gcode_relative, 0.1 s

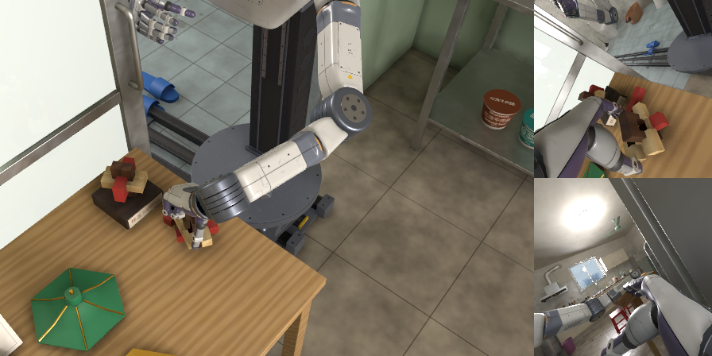R 321 -2 280, -29 94 -15, 86 33 39, 96, tips 15 -12 123, 21 106 124, 4 106 125, -13 107 122, -28 104 102. L 629 254 69, 24 -12 -96, 45 89 0, 84, tips 15 1 125, 24 -98 127, 6 -96 126, -10 -43 56, -21 -38 54. Camera 1147 766 1089, -54 -34 -77, -58 82 5

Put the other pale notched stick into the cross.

T2 G91 G1 X-2.1 Y-1.2 Z0.4 A0.0 B0.0 C-1.0 S68.8
